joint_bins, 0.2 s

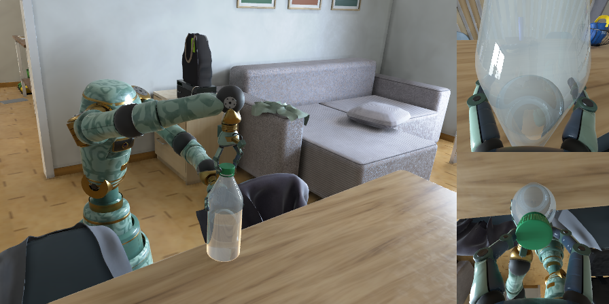R joints 122 38 -101 49 -79 105 -36, 511 -297 255, 0 0 -100, -69 -73 0, 32, tips 0 -20 96, 0 23 97. L joints 70 -17 -65 53 -131 16 -90, 507 -293 141, 48 -86 -16, -88 -48 0, 82, tips 0 46 97, 0 -47 97. Torso joints 264. Camera 685 -1190 656, -18 91 -37, 98 21 4

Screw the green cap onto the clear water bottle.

128 128 126 127 129 128 208 53 128 128 128 128 128 128 128 128 128 128 128 128 128 205 128 128 128 128 128 128 128
